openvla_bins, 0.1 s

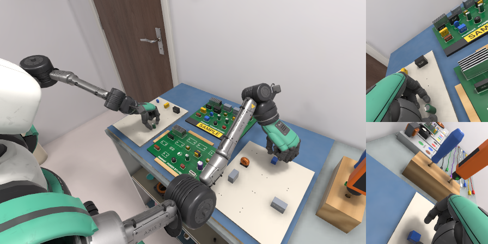R 305 105 582, 9 76 64, 71 40 -58, 21, tips 15 21 124, 15 71 125, 7 44 74, -10 40 66, -21 39 59. L -129 12 798, 15 75 64, -57 60 -56, 11, tips 15 -30 124, 16 -69 125, 6 -44 74, -10 -40 66, -21 -39 60. Base. Camera 551, -10 -76 -64

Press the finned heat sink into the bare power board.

128 128 128 128 128 128 57 128 128 128 128 128 128 128 128 128 128 128 128 128 128 128 128 128 128 129 132 134 29 128 125 127 128 129 127 128 128 128 128 128 128 128 128 128 128 128 128
